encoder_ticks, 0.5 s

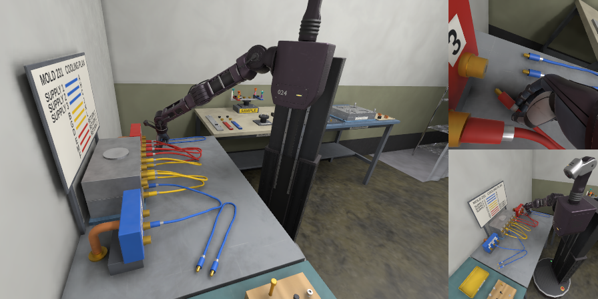R joints 12 55 -12 16 -125 52 -75, 198 -671 17, 37 3 -93, -82 -46 -34, 8, tips 13 25 105, 20 50 106, 5 43 106, -8 33 55, -18 33 50. Torso joints 841. Base. Camera 909 234 572, -76 -49 -44, -57 82 7
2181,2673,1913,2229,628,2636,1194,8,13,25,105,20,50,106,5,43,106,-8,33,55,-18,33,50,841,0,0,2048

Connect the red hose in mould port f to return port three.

1968,2746,1944,2464,661,2646,1257,0,14,41,100,19,44,104,5,36,102,-8,33,51,-17,34,46,841,0,0,2048
